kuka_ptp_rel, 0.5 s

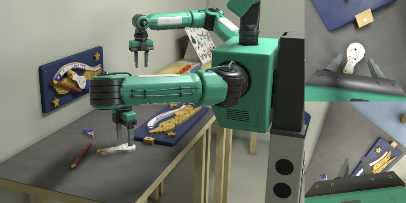R joints 115 46 -108 93 -73 90 92, 620 -283 231, -1 0 -100, -75 -67 0, 36. L joints 97 47 -109 121 87 -76 -50, 478 189 45, -1 0 -100, -83 56 1, 78. Torso joints 610. Base. Camera -252 1619 715, 37 -88 -31, -92 -39 0

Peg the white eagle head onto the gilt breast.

R: PTP_REL {A1 0.16, A2 -0.06, A3 0.07, A4 -0.10, A5 0.13, A6 0.20, A7 -0.02}
L: PTP_REL {A1 0.05, A2 -0.10, A3 -0.53, A4 -0.01, A5 -0.23, A6 0.46, A7 0.11}
SET_torso({t1 -2.1})
